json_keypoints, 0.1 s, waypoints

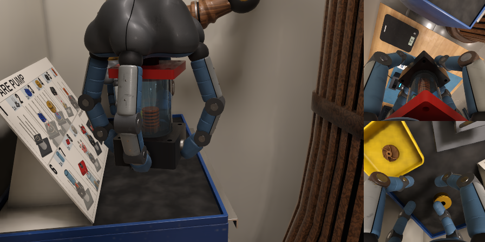R 575 -322 56, 0 0 -100, 97 24 0, 66, tips 0 -43 179, 42 0 179, 0 43 179, -42 0 179. L 479 410 228, 0 0 -100, -31 -95 0, 65, tips 0 41 179, 42 0 178, 0 -43 178, -43 1 178. Base. Camera 490 803 382, -12 -94 -31, -99 13 -2
{"right": {"points": [574.7, -321.9, 175.9, 532.9, -332.4, 55.9, 616.6, -311.9, 55.9], "thumb": [0.0, -42.7, 179.0], "index": [42.3, 0.1, 179.2], "middle": [-0.5, 43.0, 178.8], "ring": [-42.4, 0.4, 179.0]}, "left": {"points": [479.5, 409.8, 348.3, 465.8, 369.1, 228.4, 492.5, 450.0, 228.2], "thumb": [0.0, 41.3, 178.8], "index": [42.2, 0.3, 178.4], "middle": [-0.4, -43.5, 178.1], "ring": [-42.7, 0.8, 178.2]}, "base": [0.0, 0.0, 0.000]}

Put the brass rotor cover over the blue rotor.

{"right": {"points": [613.1, -315.2, 170.1, 571.0, -325.8, 50.1, 655.3, -305.2, 50.1], "index": [42.4, 0.2, 179.2], "middle": [-0.5, 43.2, 178.8], "ring": [-42.5, 0.3, 178.9]}, "left": {"points": [479.5, 409.4, 347.9, 468.6, 376.0, 227.9, 491.0, 442.6, 227.9], "thumb": [-1.0, 15.3, 166.8], "index": [8.3, 1.4, 161.4], "middle": [-1.0, -9.4, 162.1], "ring": [-7.7, 2.2, 161.2]}, "base": [0.0, 0.5, 0.000]}
